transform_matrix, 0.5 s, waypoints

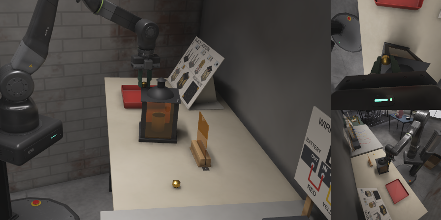R 428 330 197, 0 0 -100, 73 69 0, 25. Base. Camera 1028 -965 738, -33 85 -42, 92 39 8
matrix: -0.687 0.727 -0.001 0.428 0.727 0.687 0.000 0.330 0.000 -0.001 -1.000 0.197; gripper: 0.025
base: 0.000 0.000 0.000

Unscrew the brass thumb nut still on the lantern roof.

matrix: -0.995 0.098 -0.001 0.428 0.098 0.995 -0.002 0.330 0.001 -0.002 -1.000 0.197; gripper: 0.000
